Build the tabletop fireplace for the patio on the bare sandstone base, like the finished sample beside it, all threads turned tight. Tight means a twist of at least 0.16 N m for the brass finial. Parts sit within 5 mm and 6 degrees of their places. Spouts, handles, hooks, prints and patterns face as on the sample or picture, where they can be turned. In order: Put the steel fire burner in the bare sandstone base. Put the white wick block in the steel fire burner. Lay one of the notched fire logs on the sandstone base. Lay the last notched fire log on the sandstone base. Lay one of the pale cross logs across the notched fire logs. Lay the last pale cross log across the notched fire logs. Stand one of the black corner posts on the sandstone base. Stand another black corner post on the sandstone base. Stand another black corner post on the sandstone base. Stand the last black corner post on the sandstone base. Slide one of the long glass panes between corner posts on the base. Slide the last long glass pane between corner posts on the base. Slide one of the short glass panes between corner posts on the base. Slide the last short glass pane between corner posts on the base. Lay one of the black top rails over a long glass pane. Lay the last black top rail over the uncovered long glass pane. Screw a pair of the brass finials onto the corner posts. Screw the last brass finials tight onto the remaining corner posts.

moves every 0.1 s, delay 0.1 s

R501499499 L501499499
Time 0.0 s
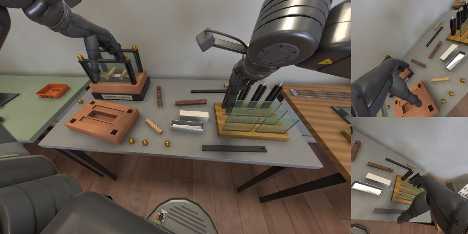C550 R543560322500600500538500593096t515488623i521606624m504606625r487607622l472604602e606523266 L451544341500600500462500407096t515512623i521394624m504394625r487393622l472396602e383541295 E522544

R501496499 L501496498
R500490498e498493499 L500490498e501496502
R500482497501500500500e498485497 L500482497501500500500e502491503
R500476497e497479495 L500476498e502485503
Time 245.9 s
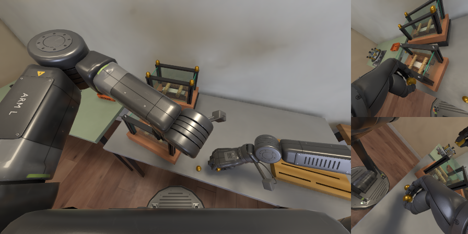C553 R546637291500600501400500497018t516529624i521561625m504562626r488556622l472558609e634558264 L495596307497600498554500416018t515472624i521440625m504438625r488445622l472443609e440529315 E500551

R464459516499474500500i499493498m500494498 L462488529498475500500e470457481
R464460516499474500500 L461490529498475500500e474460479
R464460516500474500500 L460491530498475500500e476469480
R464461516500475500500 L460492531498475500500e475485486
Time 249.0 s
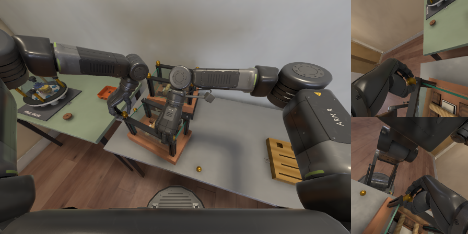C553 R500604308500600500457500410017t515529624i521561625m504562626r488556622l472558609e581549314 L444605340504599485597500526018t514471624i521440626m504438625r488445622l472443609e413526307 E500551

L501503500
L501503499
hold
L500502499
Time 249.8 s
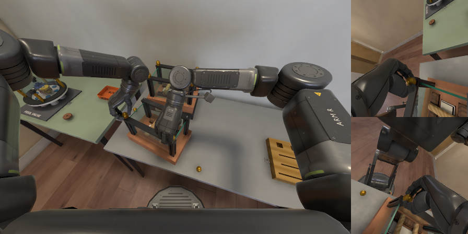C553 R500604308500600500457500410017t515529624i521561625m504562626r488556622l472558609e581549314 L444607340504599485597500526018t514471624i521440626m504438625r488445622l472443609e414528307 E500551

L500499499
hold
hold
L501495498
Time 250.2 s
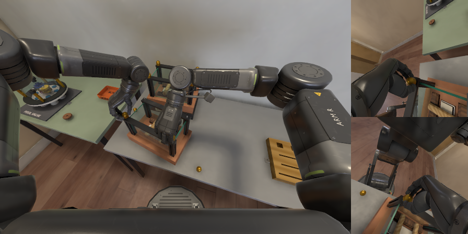C553 R500604308500600500457500410017t516529624i521561625m504562626r488556622l472558609e581549314 L444607340504599485597500526018t515471624i521440625m504438625r488445622l472443609e414528307 E500551

L501491498
hold
L500496499
hold
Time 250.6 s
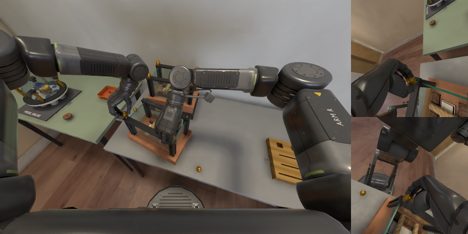C553 R500604308500600500457500410017t516529624i521561625m504562626r488556622l472558609e581549314 L444605340504599485597500526018t515471624i521440625m504438625r488445622l472443609e413527307 E500551

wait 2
L501500499
L500501499
L500502500t502487497
L500503500
L500503499
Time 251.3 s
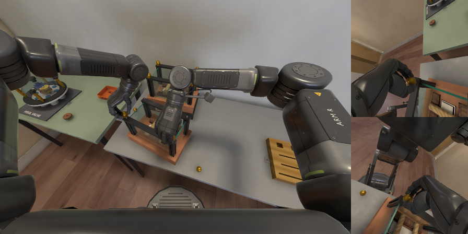C553 R500604308500600500457500410017t516529624i521561625m504562626r488556622l472558609e581549314 L443606340504599485597500526018t515471624i521440626m504438625r488445622l472443609e413527307 E500551

L500502498
L501502499
L501502499
L501502499
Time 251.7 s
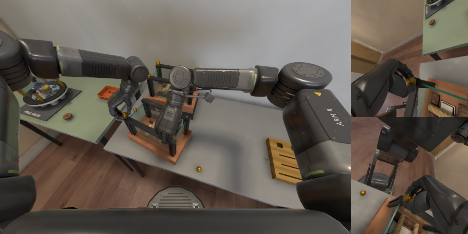C553 R500604308500600500457500410017t516529624i521561625m504562626r488556622l472558609e581549314 L443607340504599485597500526018t515471624i521440625m504438625r488445622l472443609e414528307 E500551

L500501499
L500501499
Rt499513497 L501501499
L501502499
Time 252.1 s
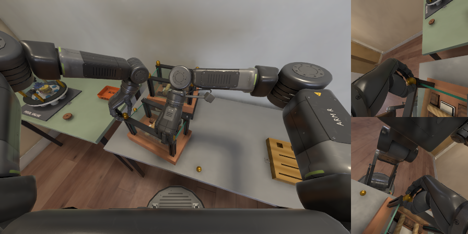C553 R500604308500600500457500410017t516529624i521561625m504562626r488556622l472558609e581549314 L443609340504599485597500526018t515471624i521440625m504438625r488445622l472443609e414529307 E500551

L501502499
L501499499
hold
hold
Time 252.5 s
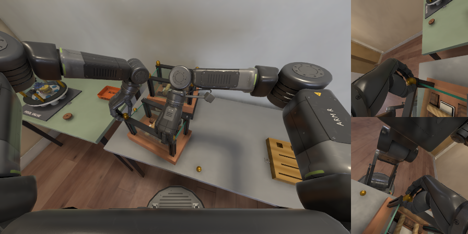C553 R500604308500600500457500410017t515529624i521561625m504562626r488556622l472558609e581549314 L443609340504599485597500526018t515472624i521440625m504438625r488445622l472443609e414529308 E500551

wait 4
R501500499
R502502500
R502504500
R502504500
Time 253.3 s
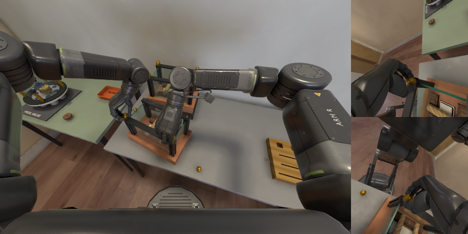C553 R500605308500600500457500410017t515529624i521561625m504562626r488556622l472558609e581550314 L443609340504599485597500526018t515472624i521440625m504438625r488445622l472443609e414529308 E500551

R501503499
R501502499
R501502499
R501502499
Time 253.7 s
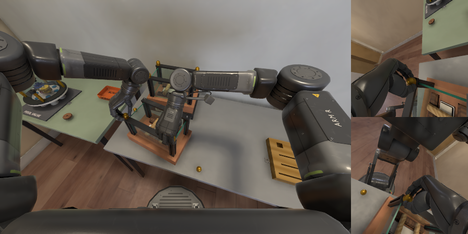C553 R500607308500600500457500410017t515529624i521561625m504562626r488556622l472558609e581551314 L443609340504599485597500526018t515472624i521440625m504438625r488445622l472443609e414529308 E500551

R500502499
R500502499
R501502498
R501502499
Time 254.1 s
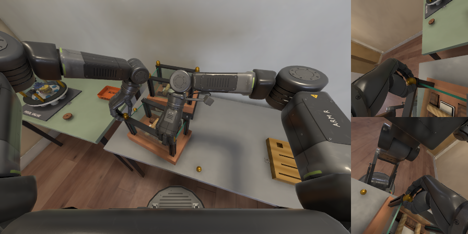C553 R500608308500600500457500410017t515529624i521561625m504562626r488556622l472558609e581552314 L443609340504599485597500526018t515472624i521440625m504438625r488445622l472443609e414529308 E500551

R501502499
R501502499
Rt501513496
R501499499
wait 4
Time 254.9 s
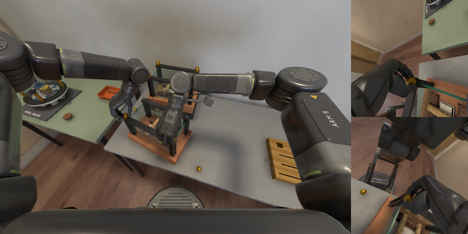C553 R500609308500600500457500410017t515529624i521560625m504562625r488556622l472558609e581552314 L443609340504599485597500526018t515472624i521440625m504438625r488445622l472443609e414529308 E500551

hold
R500499499500507500500t501515496m501493497 L501499499500507500500t502485496i499509497m500505498
R500499499500516500500t501516496i500492498 L502499499500516500500t502483495i499510497
R500500499501533500500t501516495 L503499499500533500500
R500500499501547500500e535488487 L503499499500548500500m501506498e491489492
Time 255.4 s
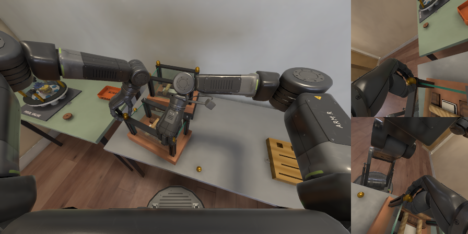C553 R500609308500600500437500422017t515529624i521560626m504562625r488556622l472558609e586552312 L444609340500599484600500502017t516471624i521440626m504438625r488445622l472443609e413528307 E500551

R500500498500550500500 L504499499500551500500
R500500499500547500500e522470488 L504499498500547500500
R499500499500542500500 L503500498500542500500e477501487
R500500500500536500500e506463492 L502500498500537500500
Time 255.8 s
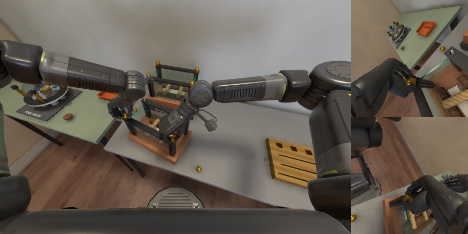C553 R499610309501600500402501478017t515529624i522560626m504562625r488556622l472558609e596542308 L444610341490599488579500438017t516471624i521440626m505438625r488445622l472443609e406525302 E500551

R500500499500531500500 L501500498500531499500
R500499499500529500500 L501499498500529499500e473510484
R500500498500530500500 L501499498500530500500
R500500499500533500500t502516496i499492497m500492497 L502499497500533500500e469516479
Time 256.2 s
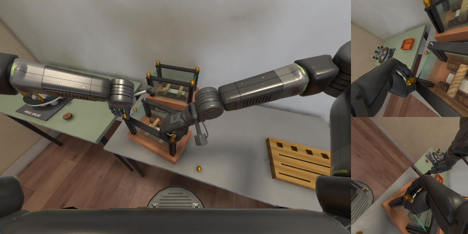C553 R499609308500600499402500521017t515529624i522560626m504562625r488556622l472558609e596532306 L445609341486599493544500410017t516471624i521440626m505438625r488445622l472443609e396528296 E500551

R500500500500536500500 L502499497500535500500
R500499501500539500500 L501499497500538500500
R500499501500545500500e475515514 L501499496500545500500
R500499501500550499500 L500499495500550499500
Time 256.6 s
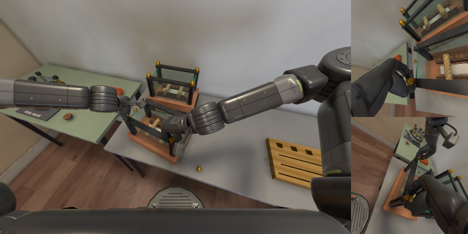C553 R499609309499600499428500569017t516529624i521560625m504562625r488556622l472558609e591539310 L445609340484599501490500401017t516471624i521440626m505438625r488445622l472443609e383533284 E500551

R499499500501547499500 L499499496501547499500t500484495
R500499500501540500500e457507513 L499499497500540499500
R501499501500535500500 L500499497500535500500
R502499501500533500500 L500499497500533500500
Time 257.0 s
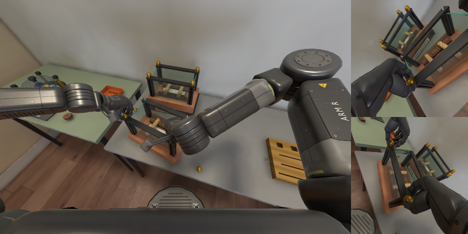C553 R499609310499600500479500598017t516529624i521560625m504562625r488556622l472558609e576543316 L445609339489599510435500424017t516471624i521440626m505438625r488445622l472443609e376534273 E500551

R502499500500531499500 L500499498500531500500e496505494
R502499499500529499500e469500504 L499499499500529500500e495514496
R501499499500528499500e470488501 L499499499500529500500e496521500
R501499500500530500500e469482499 L499499498500531501500e498523503
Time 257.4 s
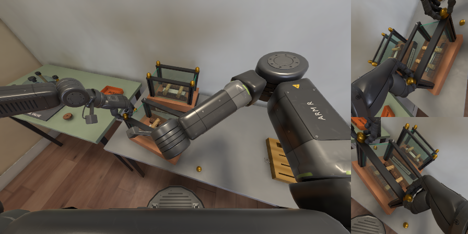C553 R499609310500600500517500599017t516529624i521560625m504562625r488556622l472558609e566544317 L445609339493599513412500453017t516471624i521440626m505438625r488445622l472443609e374537271 E500551

R502499500500535500500e467481497 L499499497501536500500
R502499500500538500500e471484497 L499499498501540500500
R502499500500530500500 L499499499500546500500
R502499500500515500500 L499499499500553501500
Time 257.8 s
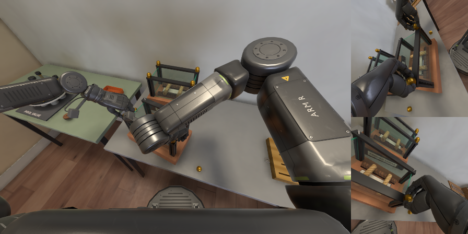C553 R499609310500600500562500579017t516529624i521560625m504562625r488556622l472558609e554537317 L444609339501599515400500503017t516471624i521440626m505438625r488445622l472443609e375544274 E500551

L499499500501558500500
L499499501501560500500e533502543
L498499501500559500500
L498499501500560501500t500485496i499511496e538499538
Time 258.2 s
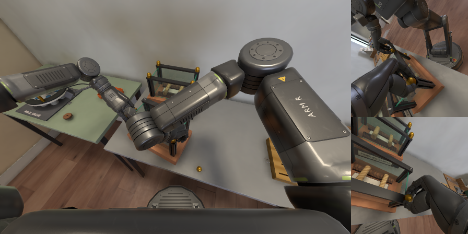C553 R499609310500600500567500574017t516529624i521560625m504562625r488556622l472558609e552538316 L444609339514599509442501581017t516471624i521440626m505438625r488445622l472443609e389546293 E500551

L499499501501559501500
L500499502501560501500e537496529
L500499502500545501500
L501499501500523502500
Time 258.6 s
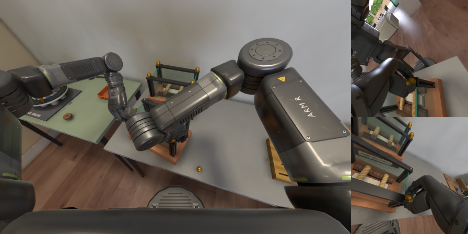C553 R499609310500600500567500574017t516529624i521560625m504562625r488556622l472558609e551538316 L443610339517599498510501600017t516471624i521440625m505438625r488445622l472443609e399546302 E500551

L500499499
hold
hold
hold
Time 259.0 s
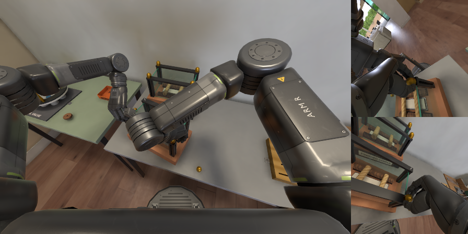C553 R499609310500600500567500574017t516529624i521560625m504562625r488556622l472558609e551538316 L443610339515599496521501598017t515471624i521441625m505438625r488445622l472443609e403546305 E500551

hold
R502499499
R502499499
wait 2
R503498497500499500500t500511497i499494498m500495499 L503497499500499500500t500488497i499507498m500504498
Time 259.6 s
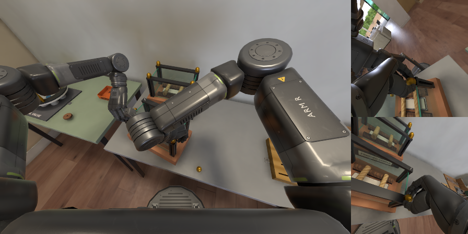C553 R499609310500600500567500574017t516529624i521560625m504562625r488556622l472558609e551538316 L443610339515599496521501598017t515471624i521441625m505438625r488445622l472443609e403546305 E500551

R503496496500496500500t500503499i500498499m500499499e501489498 L504495500501496500500t500497499i500502499m500501499
R503496496500487500500t500499500i500501500m500501500r500501500l500501500e503480496 L504495499503486502500t500501500i500499500m500499500r500499500l500499500e493496496
R502497497500476500500t500499500i500501500r500502500l500502500e510481497 L503495497505475504500t500501500i500499500m500499500r500498500l500498500e486494490
R502497498500461500500t499498500i500502500m500502500r500503500l500503500e526490499 L503495496506460505500t500502500i500498500m500498500r500497500l500497500e477494485
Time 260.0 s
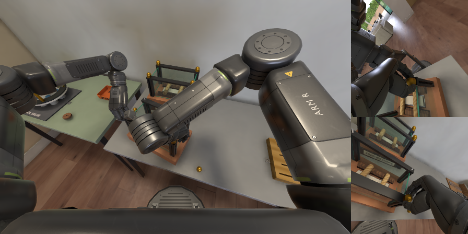C553 R500609309500600500552500585021t517527625i521562626m504563625r488557622l472559609e553532315 L444609339512599502502497600021t515474624i521439626m505436626r488444622l472442609e401544302 E500551

R502498499500449501500t499498500i500502500m500503500r500503500l500503500 L503497497506449506500t500502500i500498500m500498500r500497500l500497500e474496480
R502499500500442501500t499495500i500507500m500506500r500508500l500508500 L503498498504442508500t500505500i500492500m500494500r500492500l500492500
R501499501500441500500i500507499r500510500l499511500 L504498499502442508500t500504500i500491500r500491500l500491500e475496476
R501500500500442500500t499498500i499506499r500510500l500509500 L504498500500443508500t500501500r500490500l500491500e480493479
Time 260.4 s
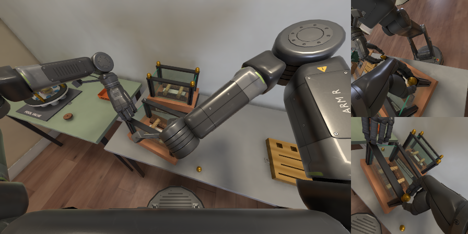C553 R500609309500600500488500599029t516524625i521567626m504567625r488562622l472564609e567530315 L444609340497599512440489579029t515477624i521434626m505432626r488439622l472437609e392543296 E500551

R501499500500443501500t499501500i500502500l500506500 L503498500499443507500t500499500i500498500r500493500l500493500e482491479
R501498499500445501500i500499500 L502497500499446504500t500498500i500501500m499500500
R500499499500448501500e525479482 L501499500499449501500
R499498500500462501500 L501498500500463500500
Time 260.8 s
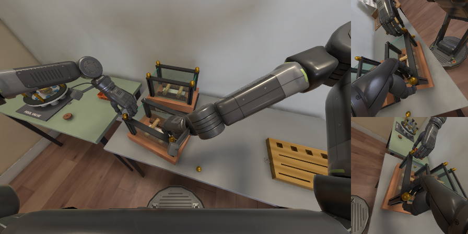C553 R500609309501600500415501553031t515524625i521570625m504569625r488570622l472572609e589523306 L444608340482598501402482505032t515476624i521430626m504430626r488430622l472428609e382539285 E500551

R499498501500478501500 L500499499500478500500
R500499500500487501500 L500499499500487500500
R501499500500489501500 L501499499500490500500e498496496
R502499500499490500500 L501499500500490500500
